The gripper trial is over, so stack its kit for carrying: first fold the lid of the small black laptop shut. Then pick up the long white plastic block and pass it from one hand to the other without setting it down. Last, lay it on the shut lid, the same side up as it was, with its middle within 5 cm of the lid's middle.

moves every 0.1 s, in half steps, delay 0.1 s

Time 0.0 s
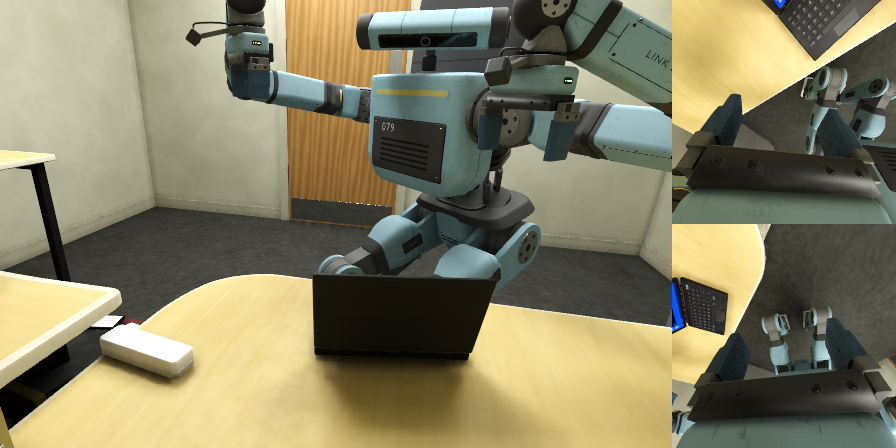C519 R454506458500600500447500585094e432497548 L563521387500600500448500585094e653518379

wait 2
L499502496500498500500
L498504491501494501500
L495506486503490503500
L494508481503488503500e497512500
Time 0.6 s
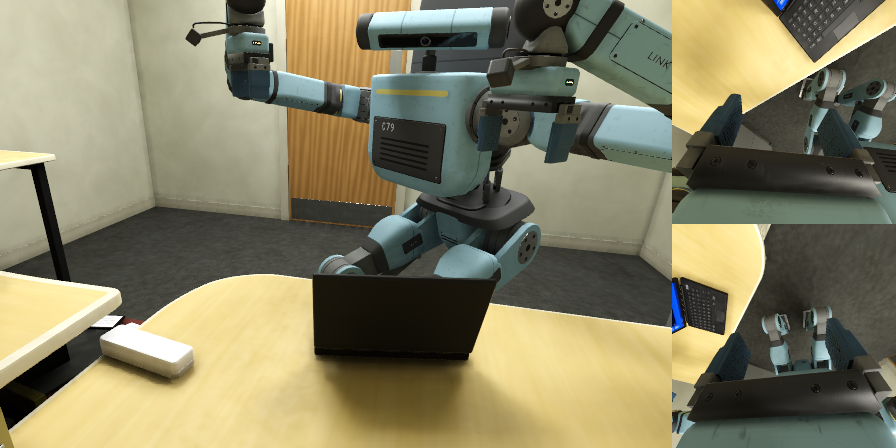C519 R454506458500600500448500585094e432497548 L563522386499600501444498583094e653519379

L490512477504484502500e494520497
L489514473506480503500e492526497
L485518468504478504500e493524498
L482522465506476503500e489524497
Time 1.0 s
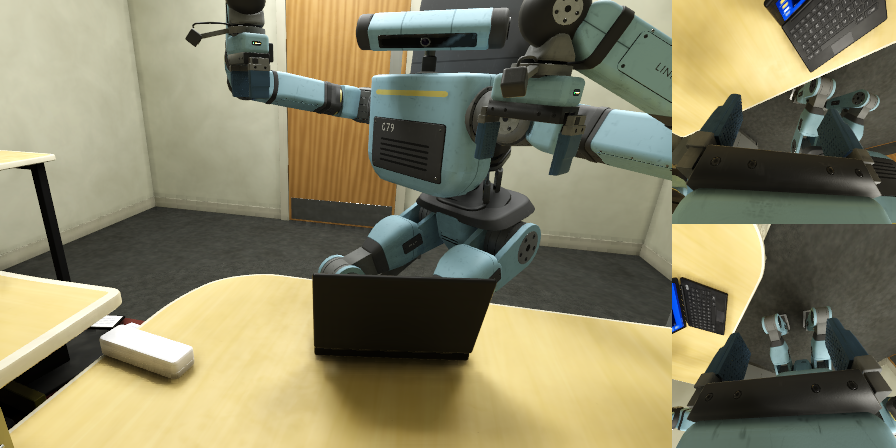C519 R454506458500600500448500585094e432497548 L560525379496600504433494574094e651524378

L479524465506474503500e482528495
L475526463506474503500e478530493
L471528462506474500500e476528492
L467532460506472500500e467528490
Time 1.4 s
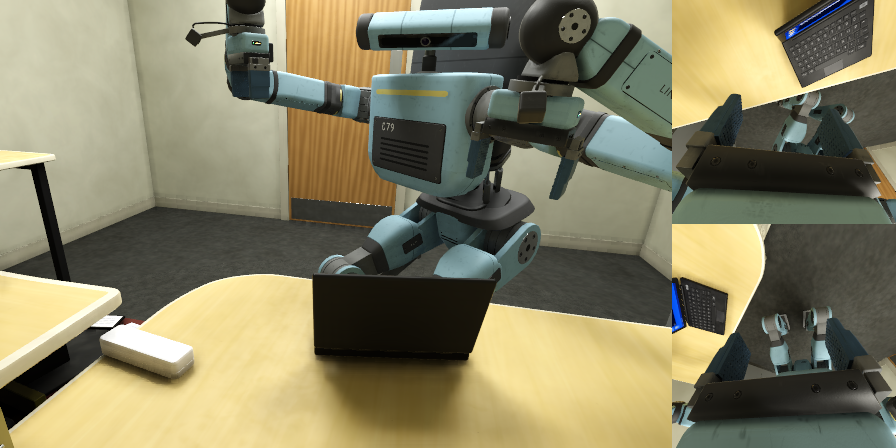C519 R454506458500600500448500585094e432497548 L555531371494599508419490558094e647530377

L462532461504472502500e464528490
L458532465503474500500e464524490
L455532468503474497500e460518488
L453532469503474497500e460514488
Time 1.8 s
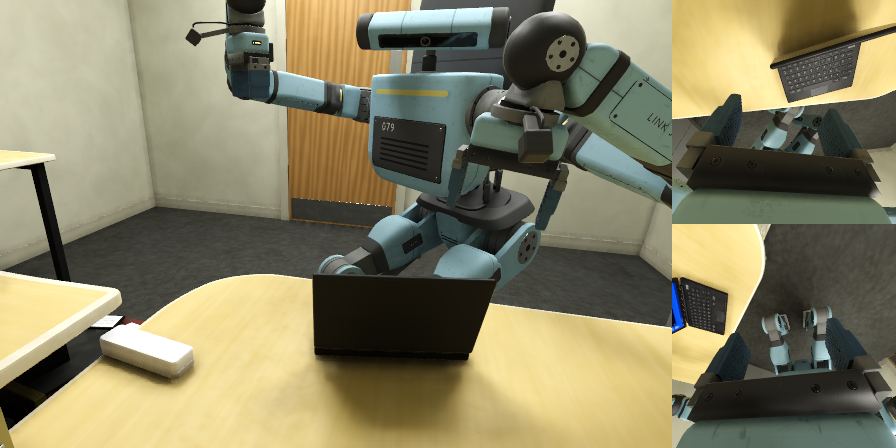C519 R454506458500600500448500585094e432497548 L546538363493599510409489540094e638535374

L452530471500476497500e457512488
L450526472499478496500e455504486
L452522476497478494500e455498486
L454518479496480496500e457496488
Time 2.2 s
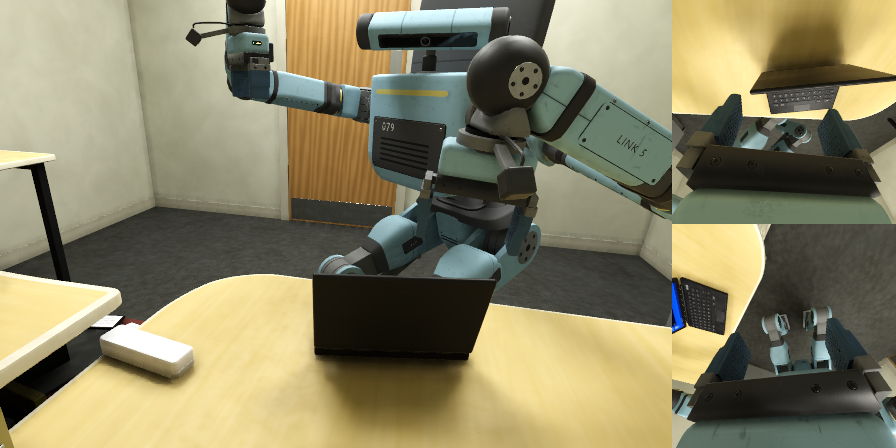C519 R454506458500600500448500585094e432497548 L536543358494599509404492525094e630537372

L456516481494482497500e461494489
L460514482494484497500e462494491
L464510484493486495500e466494493
L468506486493486495500e469488493
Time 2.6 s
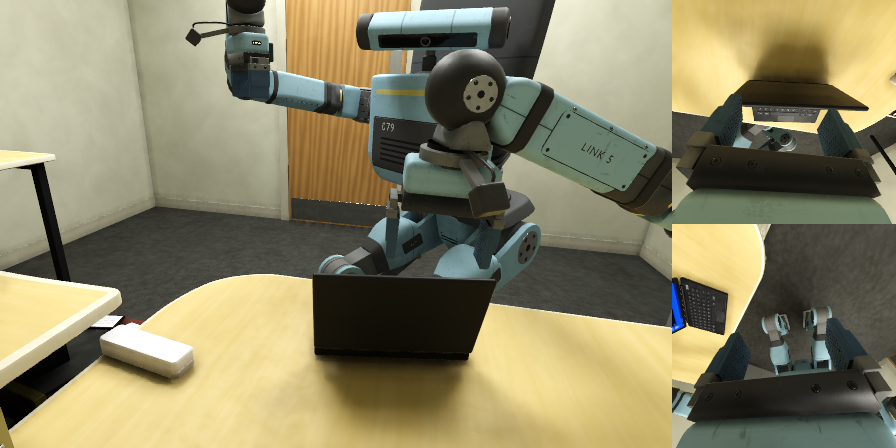C519 R454506458500600500448500585094e432497548 L526547353498600504401497511094e619536369

L472504487494488497500e475486493
L478502490496492498500e479490495
L483502493496494498500e483494496
L490502495e490496498
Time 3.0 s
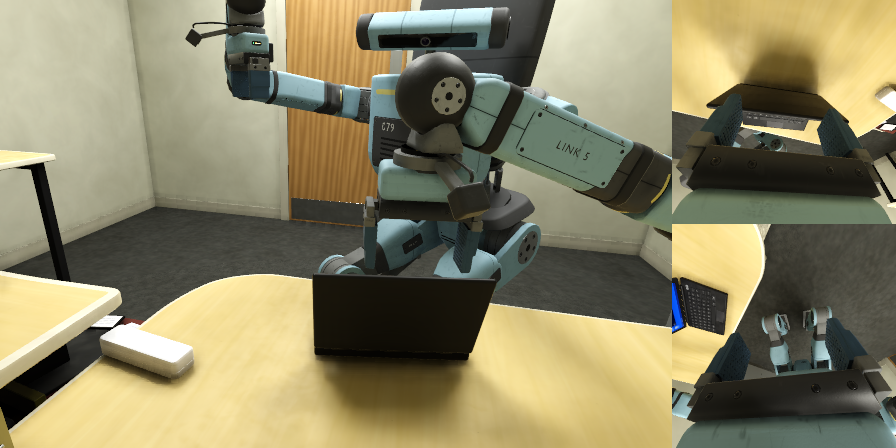C519 R454506458500600500448500585094e432497548 L521548351500600501400499504094e615534368

L496500498499498499500
hold
hold
L500522500
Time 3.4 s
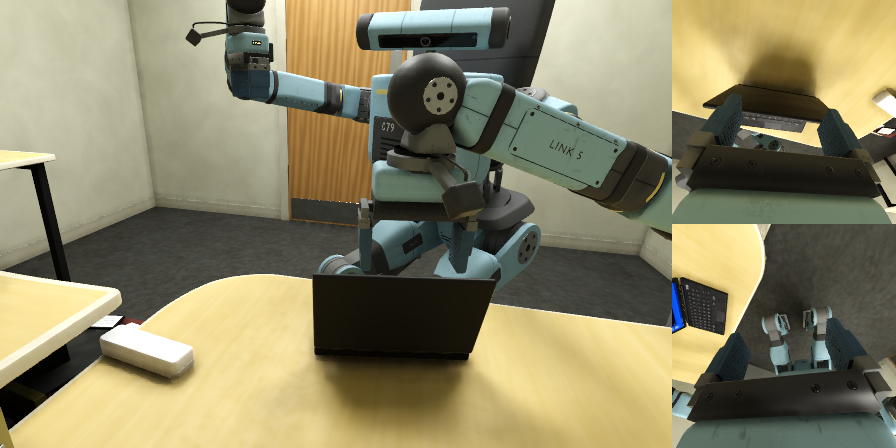C519 R454506458500600500448500585094e432497548 L520548350500600500400500503094e613533368

L500542503
L500552506
L502550511
L502538523
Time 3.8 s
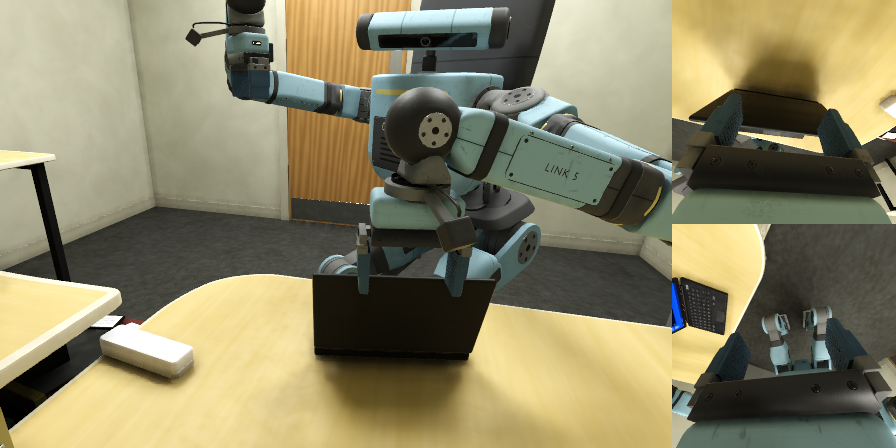C519 R454506458500600500448500585094e432497548 L520558352500600500400500503094e616536368

L502522536
L502504547
L501498555
L502498568
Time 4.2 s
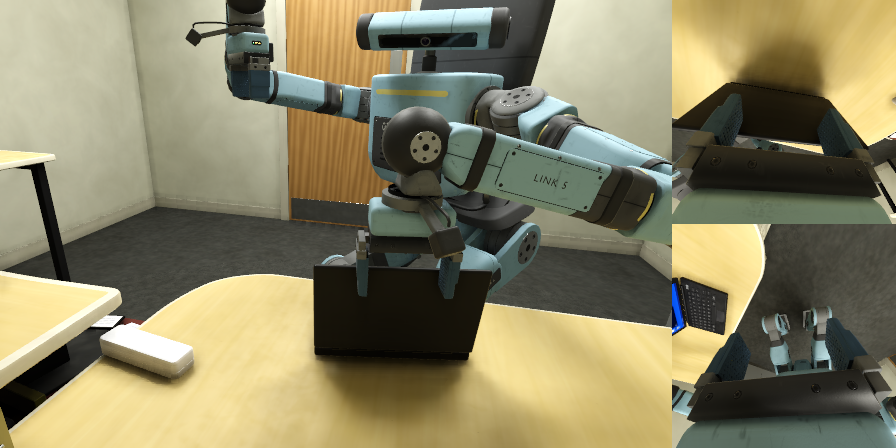C519 R454506458500600500448500585094e432497548 L521560361500600500400500503094e618537369

L503504578
L503516581500500500500
L502526579
L502536577e500510503
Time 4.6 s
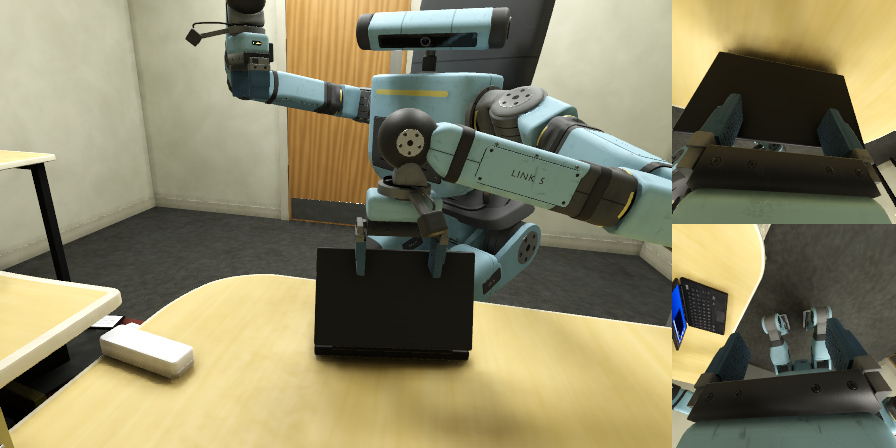C519 R454506458500600500448500585094e432497548 L521563379500600499400500503094e618539369

L502548571
L504556561
L503562551
L501558537
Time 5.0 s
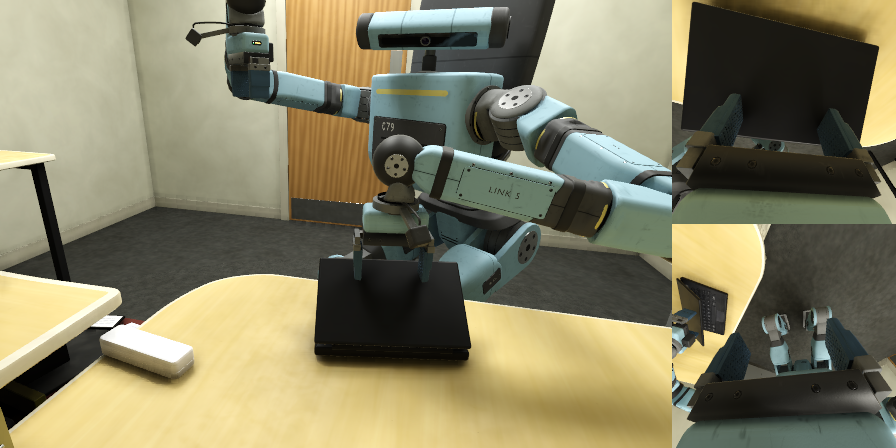C519 R454506458500600500448500585094e432497548 L521573391500600500400500502094e618542370

L500550524
L501542516
L501532510
L500522506
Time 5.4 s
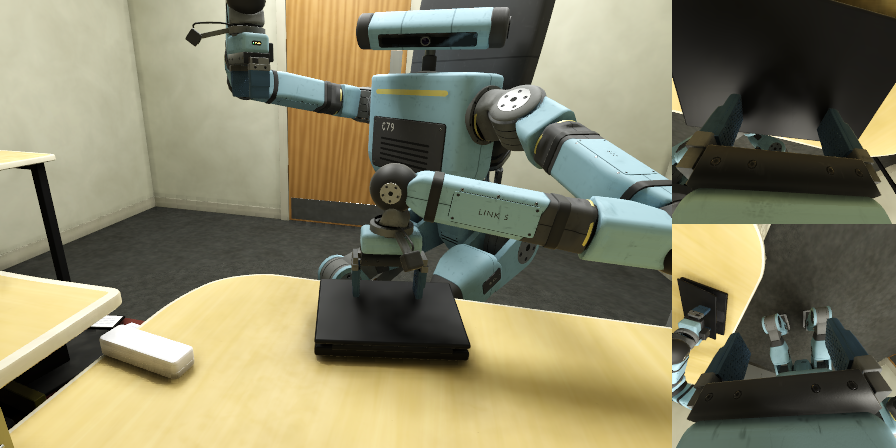C519 R454506458500600500448500585094e432497548 L522584396500600500400500503094e618546372

L500516503
L500512503
L501510501
L500508500
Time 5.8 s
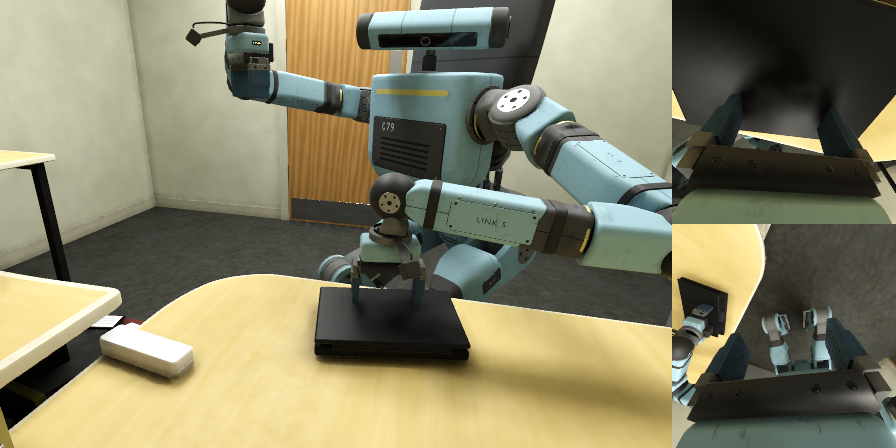C519 R454506458500600500448500585094e432497548 L521587397500600500400500503094e618547372

L500508500
L500506500
L500506500
L500506500
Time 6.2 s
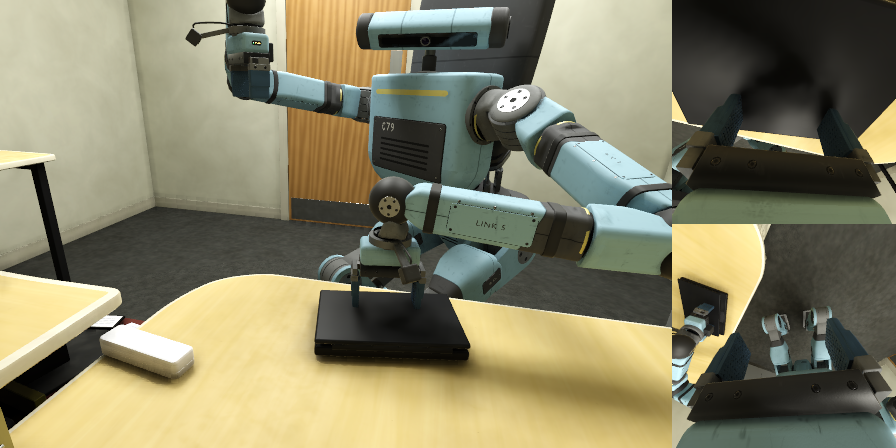C519 R454506458500600500448500585094e432497548 L521589397500600500400500503094e618548372

L500506500
L500506500
L500506500
hold
L500508500
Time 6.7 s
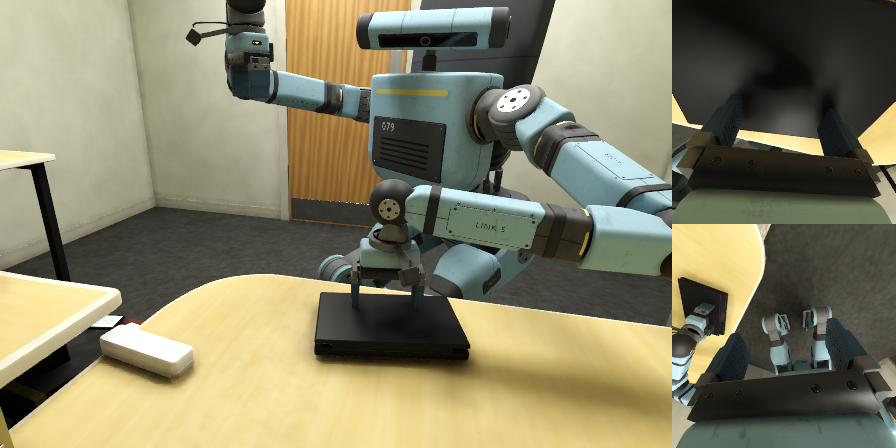C519 R454506458500600500448500585094e432497548 L521589397500600500400500503094e618548372

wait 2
L492484497500504500500
L482462492497510500500
L471454486496520501500
L463460482496530501500
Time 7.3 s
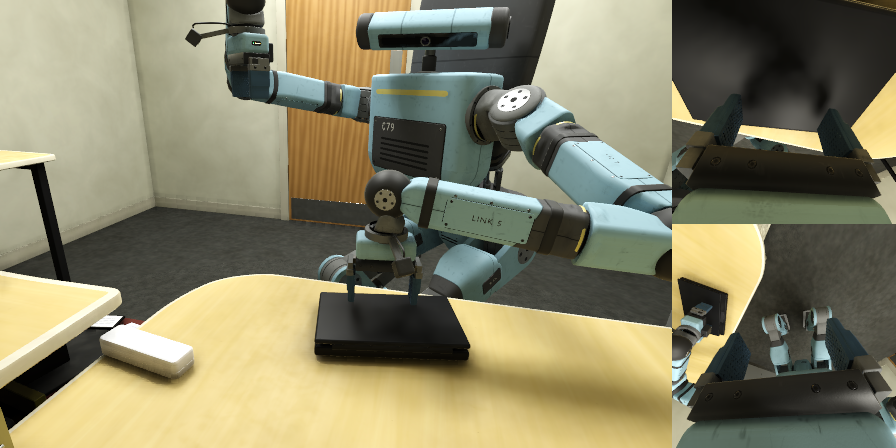C519 R454506458500600500448500585094e432497548 L519584396500600499400500508094e616548372

L457470477493534501500
L455476476493536501500
L452480476494536503500
L450482478494536503500e456492496
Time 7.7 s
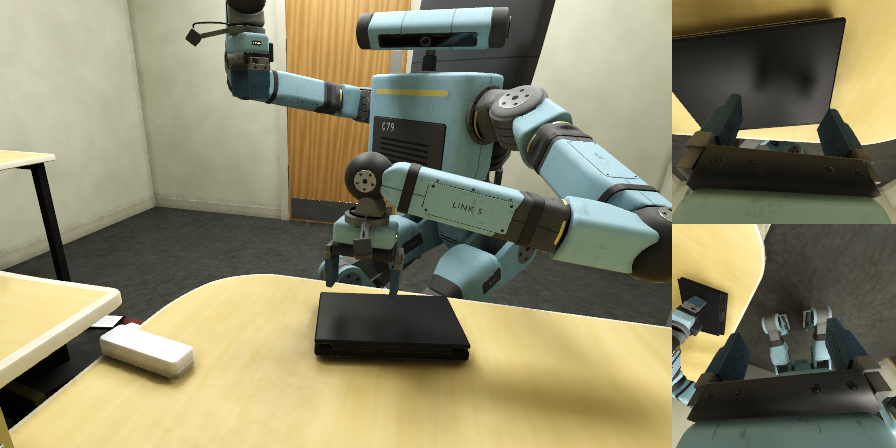C519 R454506458500600500448500585094e432497548 L508577390498600494407500537094e605548371

L449484476493536504500
L449486476493534504500
L449490476496534504500
L449492476496536504500
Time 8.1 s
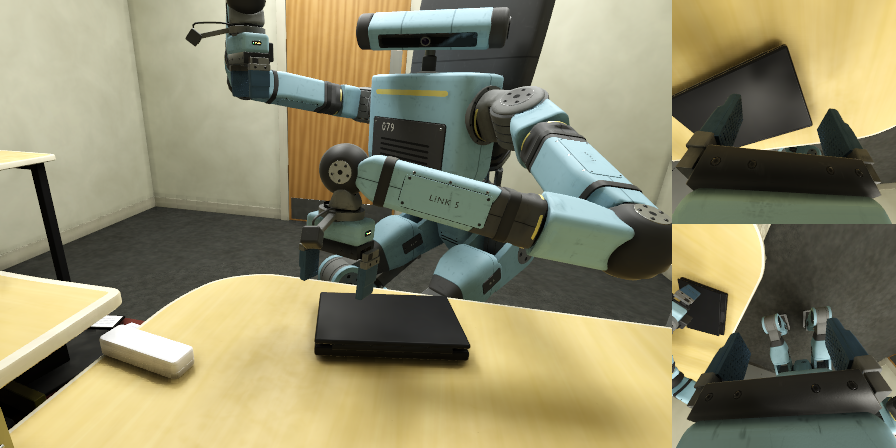C519 R454506458500600500448500585094e432497548 L498574386494599491419500558094e598547370

L449492476494536505500
L449494476494536505500
L446496476495536507500
L446496476495534507500
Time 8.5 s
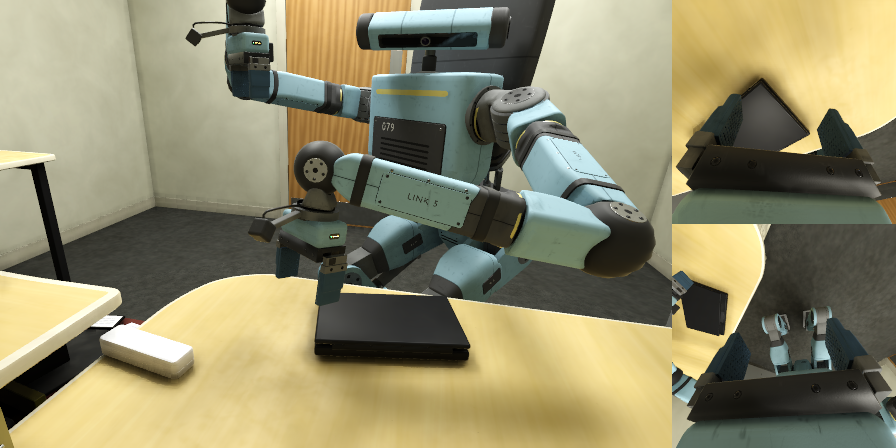C519 R454506458500600500448500585094e432497548 L486573380488599490438500579094e590546371

L447496477497534506500
L447498477497536506500
L447500477498536507500
L447502477498534507500
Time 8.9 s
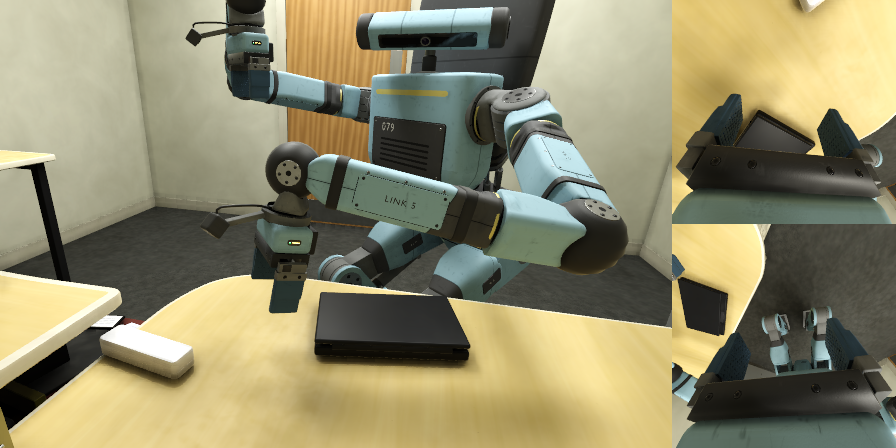C519 R454506458500600500448500585094e432497548 L473572374480598493465500594094e580546372

L449502479497534508500e467492505
L447504480497536508500
L447504480498536507500
L447508480500536506500
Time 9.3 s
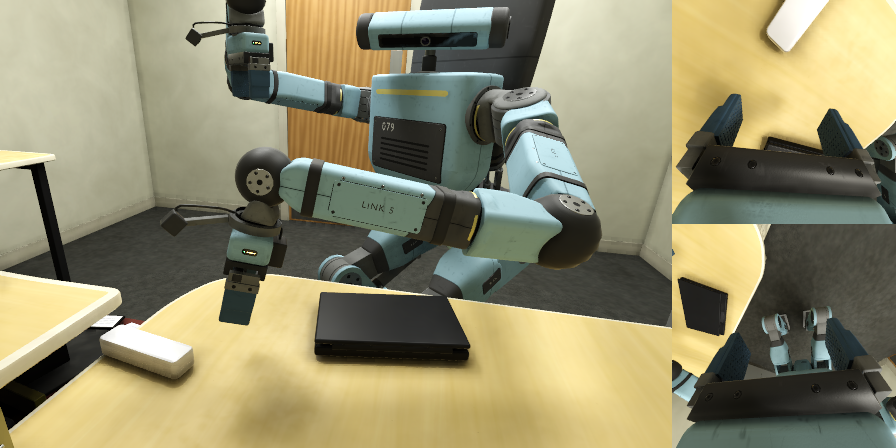C519 R454506458500600500448500585094e432497548 L463573370475597497489500599094e574545373

L447510480501534507500
L449510482500534508500
L450514483501536507500
L451518485501534507500
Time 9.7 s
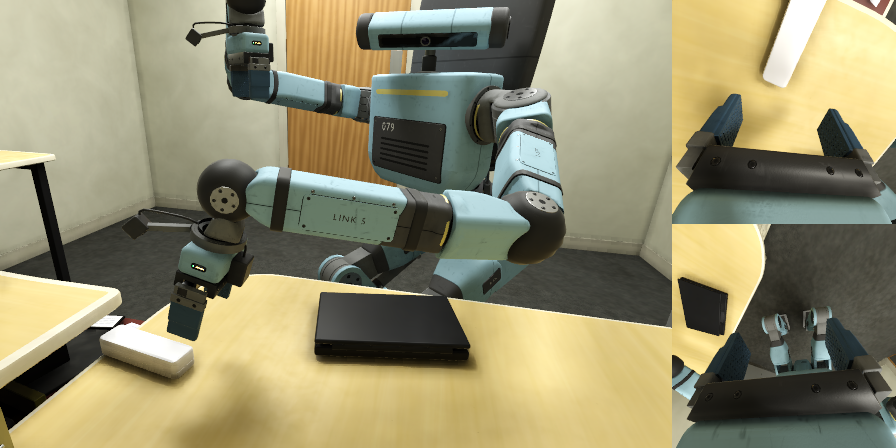C519 R454506458500600500448500585094e432497548 L450576365470595507520499598094e562545378

L459522491501530507500
L470524497500524506500
L486516499500514503500
hold
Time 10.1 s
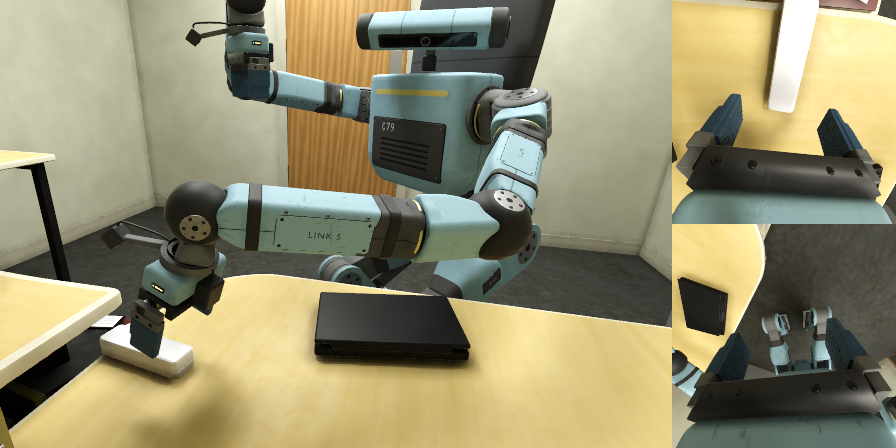C519 R454506458500600500448500585094e432497548 L443580364468594512537500593094e556545381

hold
hold
L491520502
L484540506
L481550509
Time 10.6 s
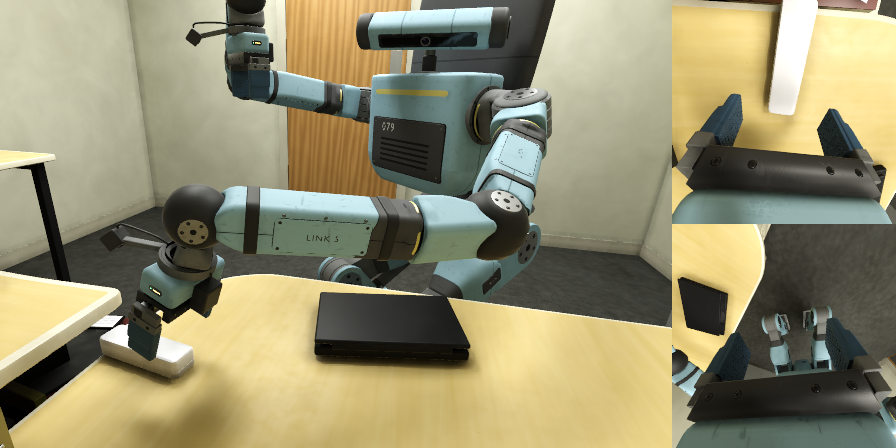C519 R454506458500600500448500585094e432497548 L443582364468594513537500593094e554546382

L483550508500500500460
L486544505500500500460
L488534505500500500460
L494518503500500500460
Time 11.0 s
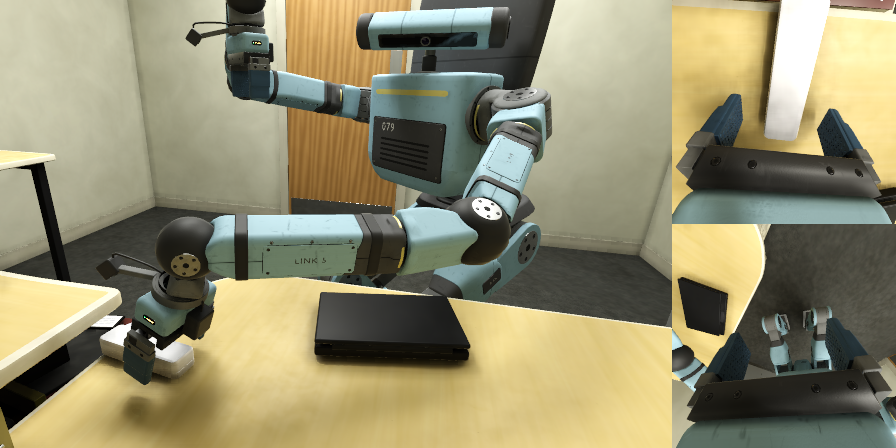C519 R454506458500600500448500585094e432497548 L439592366468594513537500593086e550550386

L499504501500500500460
L500500500500500500460
L500500500500500500490
L500500500500500500490
L500500500500500500490
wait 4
R519516491497490506500e501482504 L508476503500504500500e509486486
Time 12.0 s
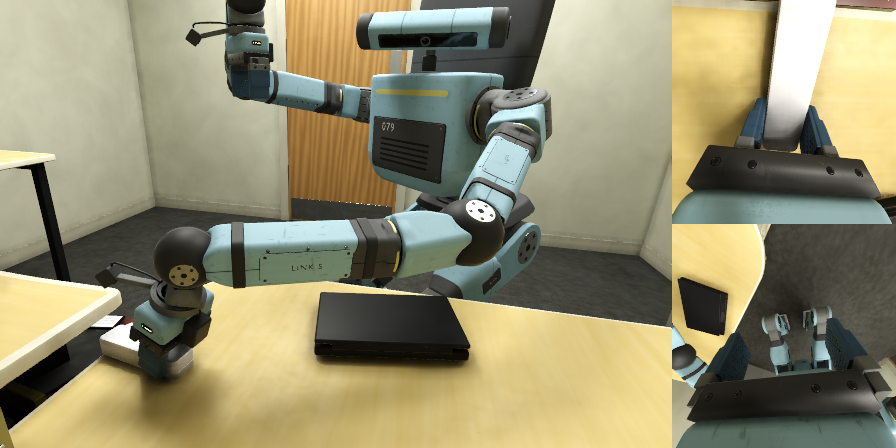C519 R454506458500600500448500585094e432497548 L438595366468594513537500593041e549551387

R539532484492482512500e504464507 L518452508500510500500
R554540479489476515500e508450509 L540440518499520501500
R559546476486472515500e510458502 L561442526500530500500
R564550475485470516500e508488490 L575454529503536500500
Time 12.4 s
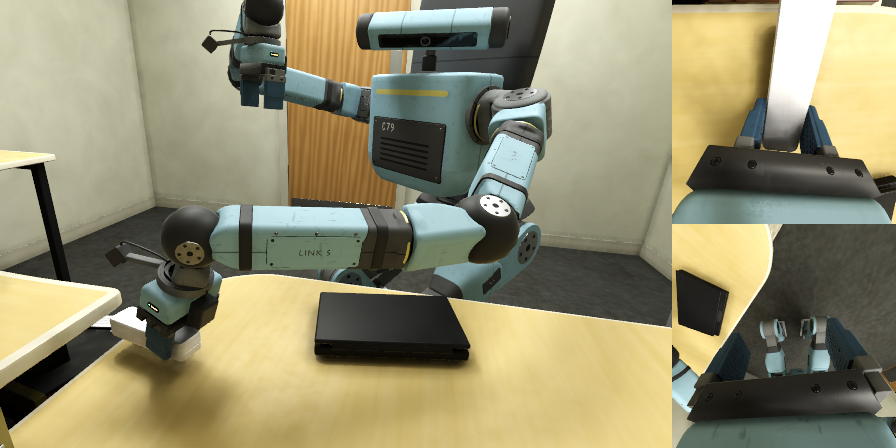C519 R461512455493600495438500578094e433490549 L443586368469594515545501589041e554548382

R564550475484470515500 L580462533503538500500
R564548475482470513500 L583470535500536500500
R564548475482470513500 L586474536500536500500
R565550474482470513500 L587478537501536499500
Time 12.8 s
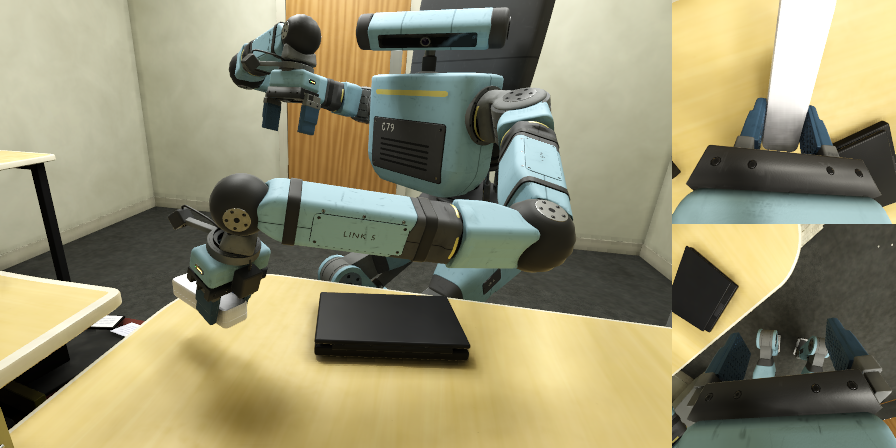C519 R475523449484597480422500562094e435491546 L460578375474594522567501574041e570547375

R565550474481470512500 L587482534501536499500
R565550474481470509500 L587484534501536499500e570488482
R567548472480470507500 L589486536501538499500
R565548471478470509500 L590488537501538499500
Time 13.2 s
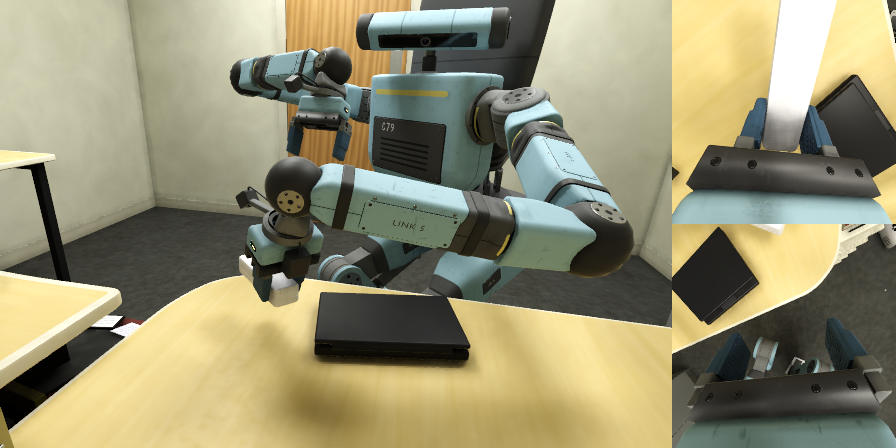C519 R492536443483590460408500540094e437497538 L481573384483594529586500550041e590545370

R564550469478470506500 L589490536503536500500
R563550468480470505500 L589492536503536500500
R561552466479470503500 L587492534501536499500
R556550466479472503500 L580494533501532499500
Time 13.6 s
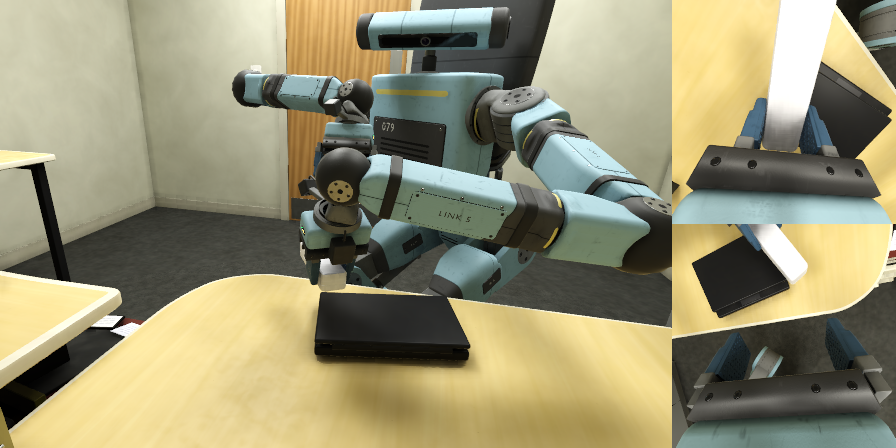C519 R504545437489583445402500520094e439503533 L498571391490594533596501528041e602544369

R547546466480474502500 L571494528501528499500
R532536466484478501500 L557496521500522500500
R518526473489484499500 L540498515500516500500
R507514483 L521498508501510499500
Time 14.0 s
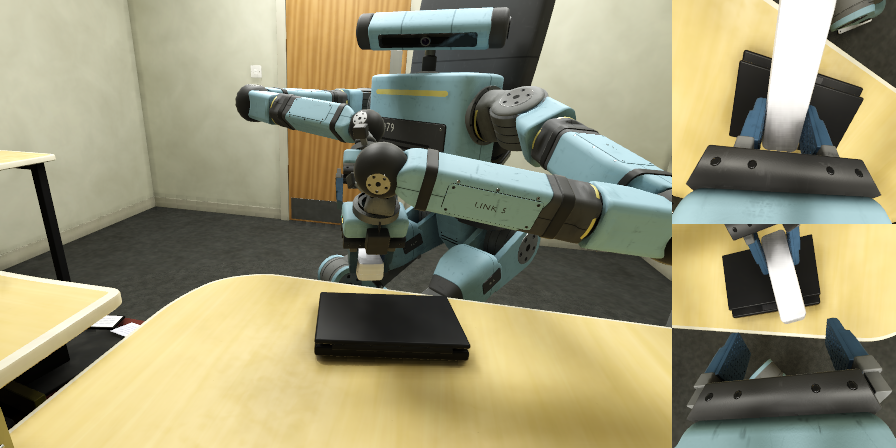C519 R515556429501573432400500499094e443514528 L515570398498594534600501506041e615540369

R500506494497498500500
hold
hold
R501514486 L500500500
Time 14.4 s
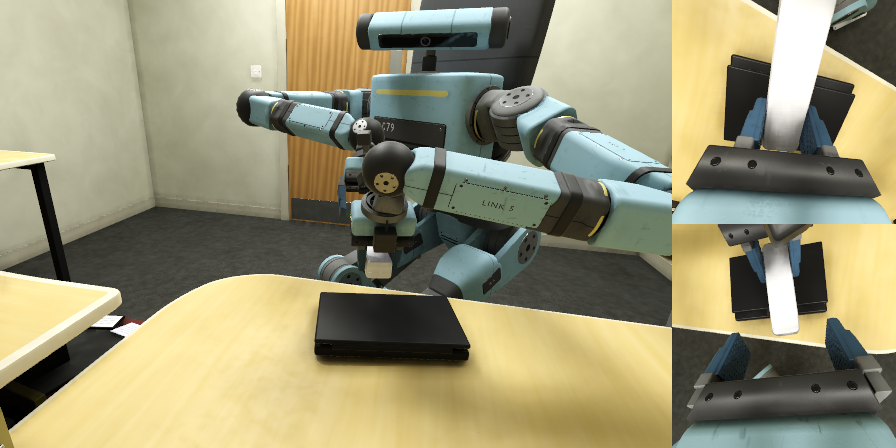C519 R516557427502572430400500497094e443514528 L517570399499594534600500503041e615540369

R502530469
R501538462
R501536462500500500460
R500532467500500500460
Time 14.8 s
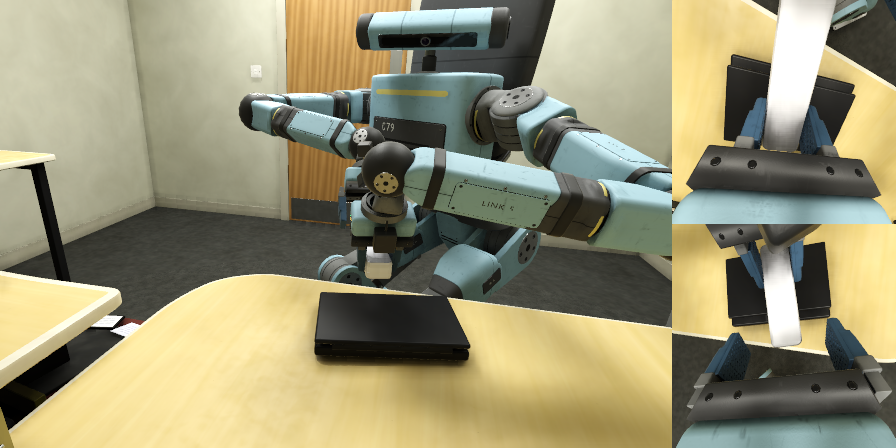C519 R516563422502572431400500497094e445518525 L517570399499594534600500503041e615540369

R501526475500500500460
R501514486500500500460
R500504497500500500460
R500500500500500500460
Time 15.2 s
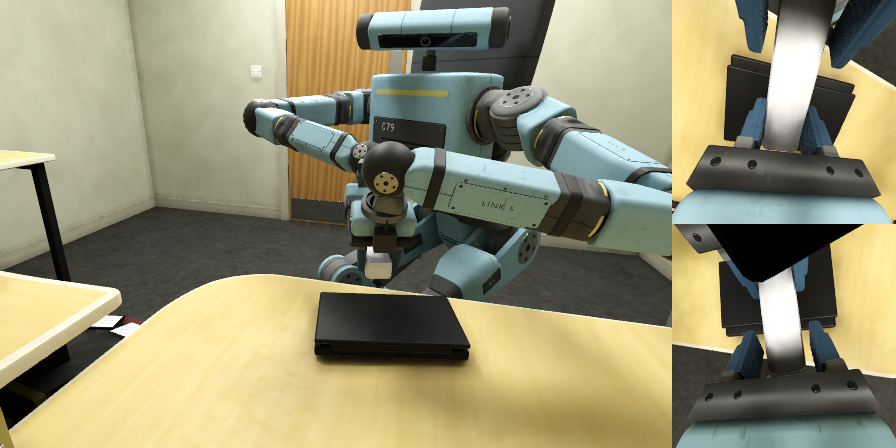C519 R516568416502572431400500497052e449521521 L517570399499594534600500503041e615540369

R500498500500500500460
R500498500500500500490
R500500500500500500490
R500500500500500500490
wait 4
L500500500500500500517
Le501494499
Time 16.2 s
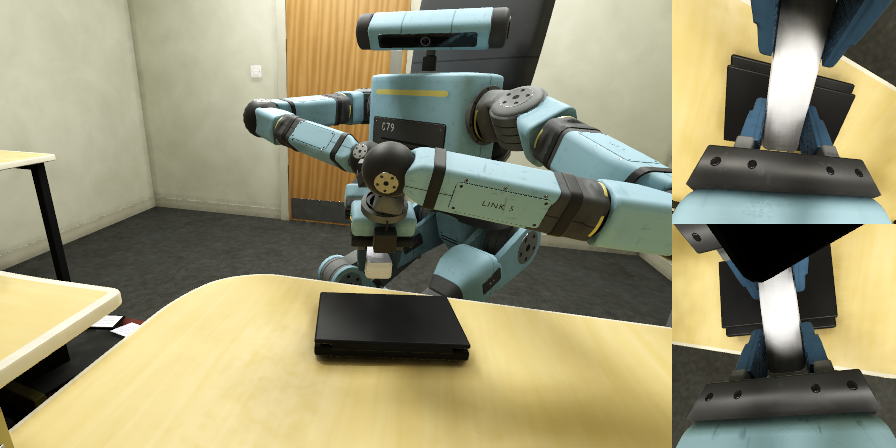C519 R516568416502572431400500497042e449521521 L517570399499594534600500503041e615540369

hold
hold
L500500500500500500535
L500498500
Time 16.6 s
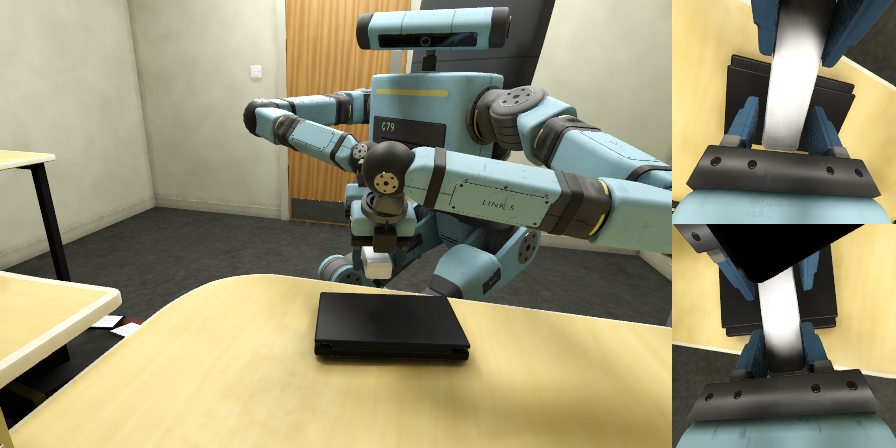C519 R516568416502572431400500497042e449521521 L517570399499594534600500503068e615539369

L500486497
L501472489
R503500492 L500456479
R508502474 L500442470
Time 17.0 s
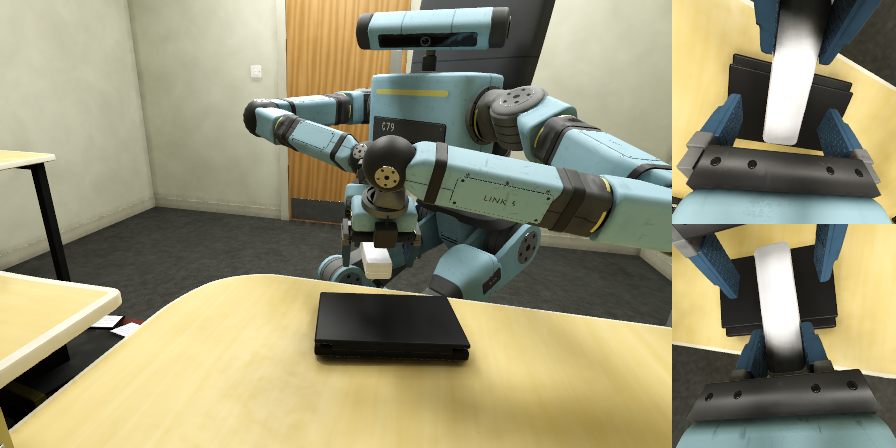C519 R516568416502572431400500497042e449521521 L517567397499594534600500503093e615538369

R512508454 L502440463
R516514440 L501450459
R516522440 L501464462
R513528448 L500476467
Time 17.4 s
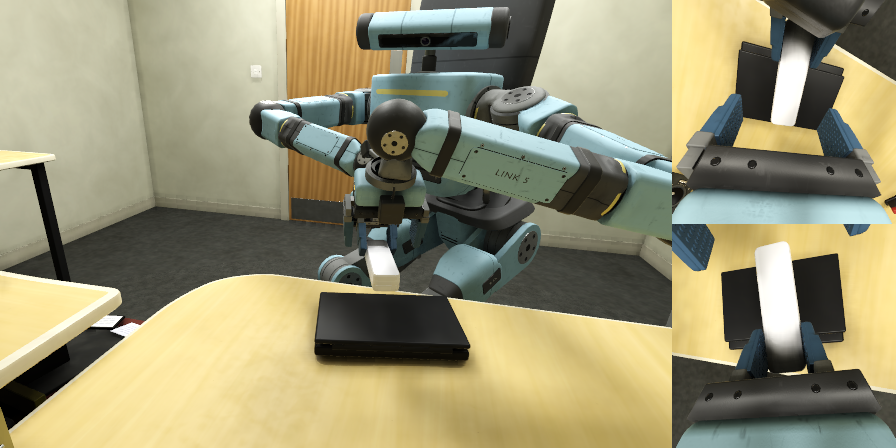C519 R519571405502573431400500497042e457523513 L517554389499594534600500503093e614534368

R508528464e528528480 L500486479
R504528480e516526491
R503522492
hold
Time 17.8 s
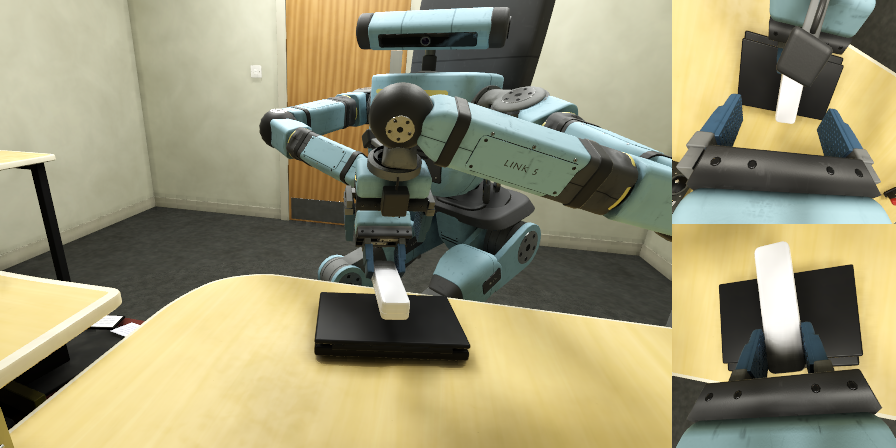C519 R521576398502572431400500497042e462527510 L517551385499594534600500503093e614533368

hold
L500500500
hold
hold
R500516500
